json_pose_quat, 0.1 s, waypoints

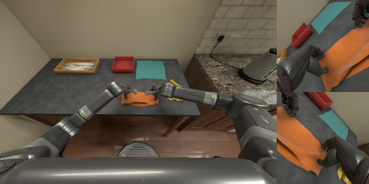R 464 -120 15, -1 0 -100, 99 17 -1, 40, tips 15 20 125, 21 74 125, 4 74 125, -12 75 122, -28 77 109. L 478 84 15, 1 0 -100, -98 18 -1, 40, tips 15 -19 124, 21 -74 126, 5 -75 125, -13 -75 122, -28 -77 109. Base. Head 0 53. Camera 66 0 593, 60 0 -80, 0 -100 0
{"right": {"position": [0.464, -0.120, 0.015], "rotation": [0.006, -0.646, -0.763, 0.004], "gripper": 0.040, "thumb": [0.015, 0.020, 0.125], "index": [0.021, 0.074, 0.125], "middle": [0.004, 0.074, 0.125], "ring": [-0.012, 0.075, 0.122], "little": [-0.028, 0.077, 0.109]}, "left": {"position": [0.478, 0.084, 0.015], "rotation": [0.001, -0.642, 0.767, -0.003], "gripper": 0.040, "thumb": [0.015, -0.019, 0.124], "index": [0.021, -0.074, 0.126], "middle": [0.005, -0.075, 0.125], "ring": [-0.013, -0.075, 0.122], "little": [-0.028, -0.077, 0.109]}, "base": [0.000, 0.000, 0.000], "head": [0.000, 0.918]}

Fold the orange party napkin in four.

{"right": {"position": [0.463, -0.121, 0.011], "rotation": [0.007, -0.646, -0.763, 0.005], "thumb": [0.015, 0.019, 0.124], "index": [0.021, 0.075, 0.125], "middle": [0.004, 0.075, 0.126], "ring": [-0.013, 0.074, 0.121]}, "left": {"position": [0.477, 0.084, 0.011], "rotation": [0.001, -0.642, 0.767, 0.002], "gripper": 0.041, "thumb": [0.016, -0.019, 0.125], "index": [0.021, -0.074, 0.125], "little": [-0.027, -0.076, 0.109]}, "base": [0.001, 0.000, 0.000]}
